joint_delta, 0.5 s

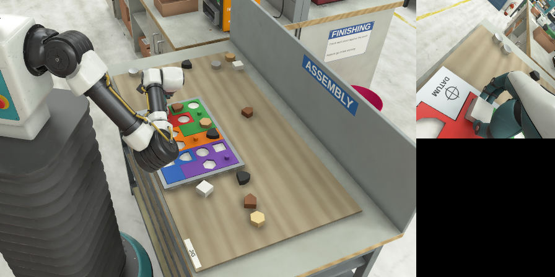R joints -16 40 123 47 -63 -14, 361 -291 55, 1 1 -100, 83 55 1, 35, tips 15 22 124, 24 72 125, 6 71 125, -10 42 56, -22 42 51. Torso joints 449. Base. Camera -797 -688 1021, 72 14 -68, 19 -98 0

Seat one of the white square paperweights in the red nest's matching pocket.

R503482488494498482485t501513497i500494499m500493498r500500501l500500500 B500500500
